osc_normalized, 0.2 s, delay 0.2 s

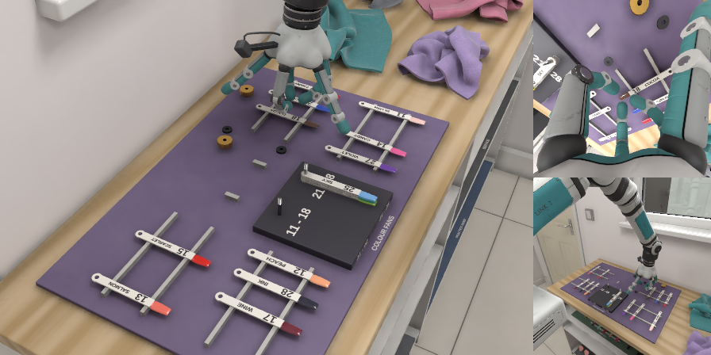R 618 -154 75, 3 11 -99, -9 -99 -11, 23, tips 0 -19 133, 109 -35 132, 12 16 133, -12 16 132, -110 -35 132. Base. Camera 301 686 713, 30 -68 -67, -92 -40 1

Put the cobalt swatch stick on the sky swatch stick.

[0.153, -0.213, -0.051, -0.053, 0.010, 0.001, 0.70, 0.000, 0.000, 0.000, 0.000, 0.000, 0.000, 0.000, 0.000, 0.000, 0.000, 0.000, 0.000, 0.000, 0.000, 0.000, 0.000, 0.000, 0.000]
